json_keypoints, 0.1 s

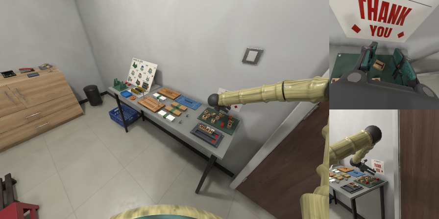R 864 -489 81, 44 -66 -61, -84 -55 0, 45. Base. Camera 137 -3 640, 79 -2 -61, -2 -100 0
{"arm": {"points": [811.7, -409.9, 154.3, 891.0, -471.4, 81.0, 837.1, -506.9, 80.8]}, "base": [0.0, 0.0, 0.000]}

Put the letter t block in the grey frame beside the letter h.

{"arm": {"points": [824.3, -403.2, 152.5, 893.7, -475.6, 79.2, 835.1, -502.7, 78.9]}}
